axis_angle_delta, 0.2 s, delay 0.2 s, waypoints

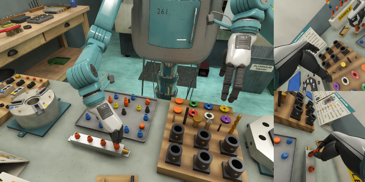R 570 -102 86, 0 0 -100, 59 81 0, 1, tips 15 36 124, 16 59 125, 7 45 63. L 417 193 248, 0 0 -100, -100 0 0, 96, tips 15 12 123, 21 -106 124, 4 -106 125. Base. Camera 844 64 533, -74 -23 -63, -28 96 -2

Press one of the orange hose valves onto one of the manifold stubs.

right position: -0.3 -0.1 -2.5; rotation: 0.00 0.00 -1.00 1.0; gripper: 0.0; thumb: 0.2 1.2 -0.4; index: 0.2 -1.2 -0.4; middle: 0.0 0.0 0.0
left position: 0.0 0.0 0.0
base: -0.1 0.0 0.0
